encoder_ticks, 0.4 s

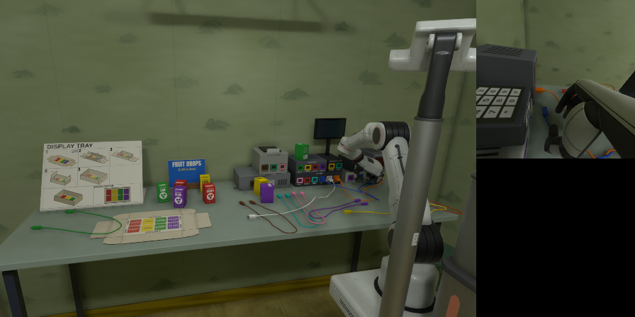R joints 14 35 79 -71 70 111, 733 -328 852, 38 -19 -91, -37 -93 4, 17, tips 24 39 155, 24 94 157, 9 62 106, -14 58 94, -30 56 84. Torso joints 344. Base. Camera -563 670 1391, 94 -21 -27, -21 -98 1
2204,2442,2945,1244,2850,3314,17,24,39,155,24,94,157,9,62,106,-14,58,94,-30,56,84,344,0,0,2048

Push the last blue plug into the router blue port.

2235,2516,2829,1274,2878,3269,19,24,38,155,24,95,157,9,62,106,-14,58,94,-31,56,84,344,0,0,2048
